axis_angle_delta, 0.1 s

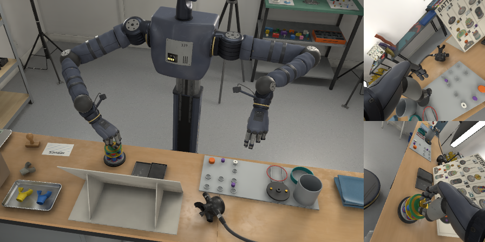R 490 -190 99, 0 0 -100, 19 98 0, 15, tips 15 31 124, 24 62 125, 5 62 124, -9 40 60, -21 40 54. L 440 379 234, 0 0 -100, -100 0 0, 31, tips 15 -24 125, 24 -70 126, 6 -70 125, -10 -40 66, -21 -39 59. Base. Camera 1375 335 1112, -73 -18 -66, -26 96 3

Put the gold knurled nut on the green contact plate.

right position: 0.0 0.0 0.0; rotation: -0.10 0.05 -0.99 4.5; gripper: 0.1; thumb: 0.5 3.3 -1.5; index: -0.3 -1.7 -0.7; middle: 0.0 -1.6 -0.8; ring: 0.0 0.0 -0.2; little: 0.0 0.0 -0.1
left position: 0.0 0.0 0.0; gripper: 3.0; ring: 0.0 -0.1 0.0; little: 0.0 0.0 0.0
base: 0.0 0.0 0.0
